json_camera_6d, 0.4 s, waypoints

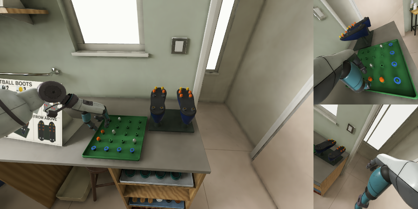R 449 -82 190, 0 81 59, 5 -59 81, 119, tips 21 -14 152, 30 130 154, 6 130 155. L -287 110 621, 1 81 59, -90 26 -34, 14, tips 21 -34 154, 23 -82 155, 9 -55 93. Base. Head 3 36. Camera 514, 0 -81 -59
{"right": {"position": [0.449, -0.082, 0.190], "rotation": [-0.999, -0.029, 0.044, 0.052, -0.588, 0.807], "gripper": 0.119, "thumb": [0.021, -0.014, 0.152], "index": [0.030, 0.130, 0.154], "middle": [0.006, 0.130, 0.155]}, "left": {"position": [-0.287, 0.110, 0.621], "rotation": [0.431, 0.530, -0.731, -0.902, 0.264, -0.340], "gripper": 0.014, "thumb": [0.021, -0.034, 0.154], "index": [0.023, -0.082, 0.155], "middle": [0.009, -0.055, 0.093]}, "base": [0.000, 0.000, 0.000], "head": [0.053, 0.628]}

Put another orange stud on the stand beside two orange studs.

{"right": {"position": [0.449, -0.082, 0.190], "rotation": [-0.999, -0.029, 0.044, 0.052, -0.588, 0.807], "gripper": 0.119, "thumb": [0.021, -0.014, 0.152], "index": [0.030, 0.130, 0.154], "middle": [0.006, 0.130, 0.155]}, "left": {"position": [-0.285, 0.132, 0.637], "rotation": [0.430, 0.530, -0.731, -0.903, 0.264, -0.340], "gripper": 0.011, "thumb": [0.021, -0.036, 0.154], "index": [0.023, -0.081, 0.155], "middle": [0.009, -0.055, 0.093]}, "base": [0.000, 0.000, 0.000], "head": [0.053, 0.628]}
